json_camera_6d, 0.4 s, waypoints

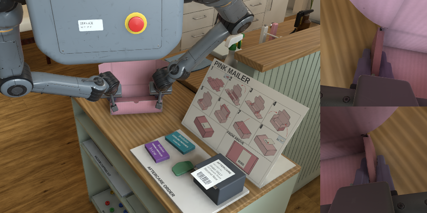R -6 -57 1450, -7 24 97, 99 -5 9, 14. L -220 -41 1434, -8 26 96, 99 -6 10, 13. Base. Camera 801, 1 -83 -56
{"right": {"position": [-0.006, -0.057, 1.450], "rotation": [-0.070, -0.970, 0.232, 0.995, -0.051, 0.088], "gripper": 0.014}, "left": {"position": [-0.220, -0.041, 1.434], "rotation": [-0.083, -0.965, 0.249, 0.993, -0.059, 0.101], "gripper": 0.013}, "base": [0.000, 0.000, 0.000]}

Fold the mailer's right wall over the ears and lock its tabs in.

{"right": {"position": [-0.004, -0.046, 1.456], "rotation": [-0.065, -0.970, 0.233, 0.996, -0.047, 0.082], "gripper": 0.008}, "left": {"position": [-0.220, -0.035, 1.437], "rotation": [-0.082, -0.968, 0.235, 0.993, -0.059, 0.104], "gripper": 0.000}, "base": [0.000, 0.000, 0.000]}
